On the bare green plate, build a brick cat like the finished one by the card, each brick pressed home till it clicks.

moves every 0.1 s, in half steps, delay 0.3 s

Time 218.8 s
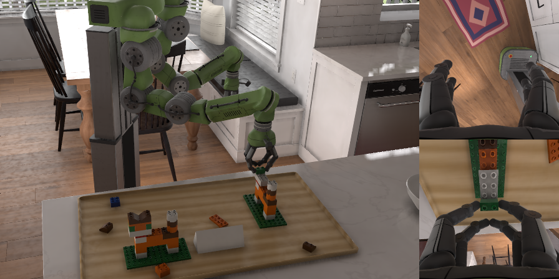C528 R555716611500600500403500477030t518477646i518524647m482508642r482493642e485674635 L537732781500600500479500402126t518574647i518426647m482426647r482574647e473692746

R489472482500506498500i500501500m500513503r500487503
R479472461500514500500r500493502
R468468437502522498500i500499500m500504501r500496501
R457466413502530496500
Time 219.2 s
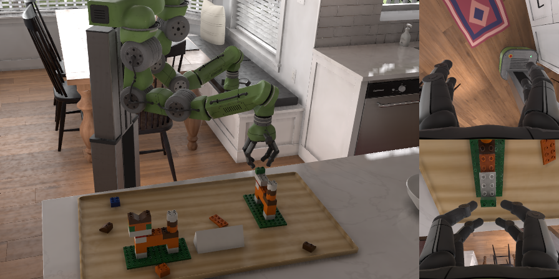C528 R555710609501600500402501478041t518472647i518529646m482522645r482478645e485670635 L537732781500600500479500402126t518574647i518426647m482426647r482574647e473692746

R447470398504534496500
R440472390504538498500m500501500r500499500
R436476390502540498500
R435480392502540498500
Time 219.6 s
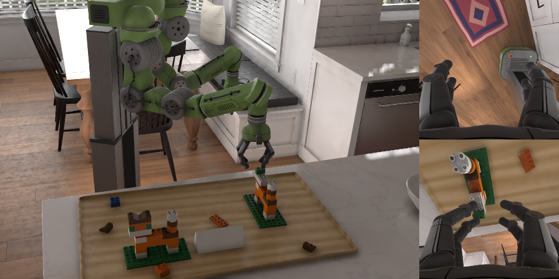C528 R548704595503600501400503496040t518472647i518528646m482527646r482473646e483667631 L537732781500600500479500402126t518574647i518426647m482426647r482574647e473692746

R431484394504538498500
R427486394504540496500
R425490398504540496500
R423496400504540498500e478486449
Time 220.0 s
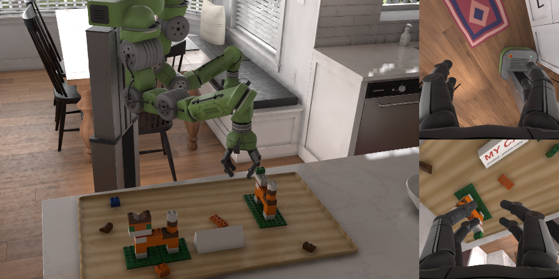C528 R535699571505600503403505525040t518472647i518528646m482527646r482473646e479664621 L537732781500600500479500402126t518574647i518426647m482426647r482574647e473692746

R421500402504540500500
R419506405504540498500
R415510407504540498500
R413516409504538498500
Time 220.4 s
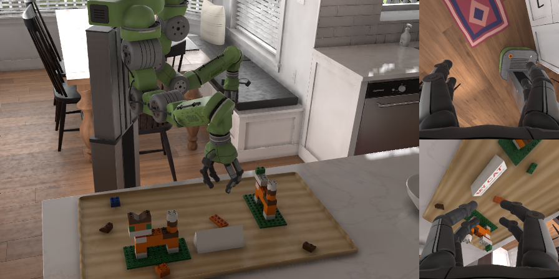C528 R519698549509599505415505553040t518472647i518528646m482527646r482473646e475661609 L537732781500600500479500402126t518574647i518426647m482426647r482574647e473692746

R411522411504538498500
R411530415504538498500
R416538425504536500500
R428558440504530500500
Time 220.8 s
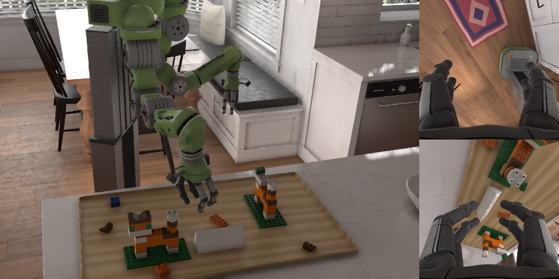C528 R501701528512599507434503575040t518472647i518528646m482527646r482473646e469660596 L537732781500600500479500402126t518574647i518426647m482426647r482574647e473692746

R447578456502522500500e475520471
R469590475500512500500e486528488
R486594488498506500500
R496586498
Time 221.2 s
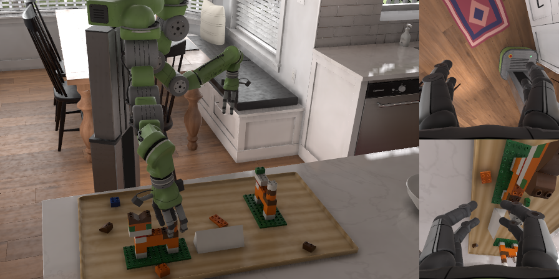C528 R484712513515599508454499589040t518472647i518528646m482527646r482473646e462662584 L537732781500600500479500402126t518574647i518426647m482426647r482574647e473692746

R500572504
R502544504
R500520504
hold
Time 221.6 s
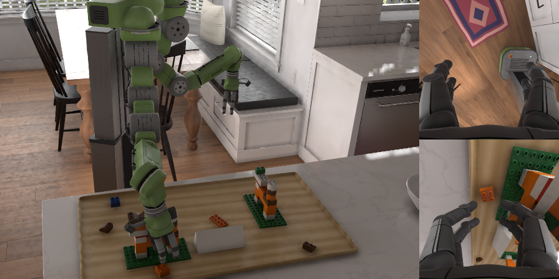C528 R481731510515599508458499591040t518472647i518528646m482528646r482473646e459668581 L537732781500600500479500402126t518574647i518426647m482426647r482574647e473693747

hold
R500498502
hold
hold
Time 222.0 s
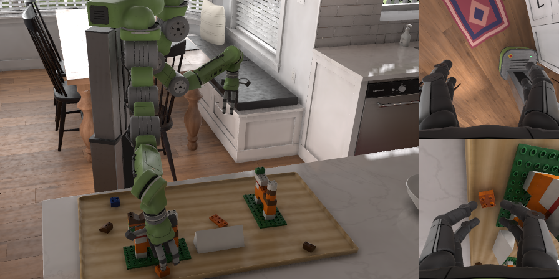C528 R481735510515599508458499591040t518472647i518528646m482528646r482473646e460671582 L537732781500600500479500402126t518574647i518426647m482426647r482574647e473693747

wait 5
R500496506
hold
hold
R498498502
hold
